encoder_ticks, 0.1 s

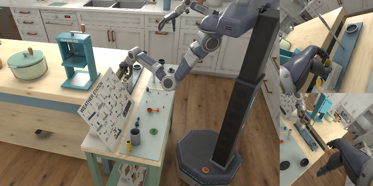R joints 41 74 -64 81 86 -68 -22, 584 -116 1118, 10 14 -99, 57 80 17, 96, tips 15 -12 123, 21 106 124, 4 106 125, -13 107 122, -28 104 102. L joints 48 39 -47 77 34 -67 -9, 589 318 918, 0 0 -100, -99 14 0, 29, tips 16 -25 125, 24 -69 125, 6 -69 125, -10 -41 59, -21 -40 53. Torso joints 658. Base. Camera -356 1167 1705, 56 -57 -61, -73 -69 -2
2510,2888,1317,2972,3023,1277,1795,96,15,-12,123,21,106,124,4,106,125,-13,107,122,-28,104,102,2598,2493,1510,2922,2437,1286,1942,29,16,-25,125,24,-69,125,6,-69,125,-10,-41,59,-21,-40,53,658,0,0,2048

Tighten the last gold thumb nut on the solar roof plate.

2509,2888,1317,2970,3023,1278,1794,96,15,-12,123,21,106,124,4,106,125,-13,107,122,-28,104,102,2534,2455,1521,2969,2185,1239,2306,30,15,-24,125,23,-70,125,6,-69,125,-10,-40,65,-22,-40,56,658,0,0,2048
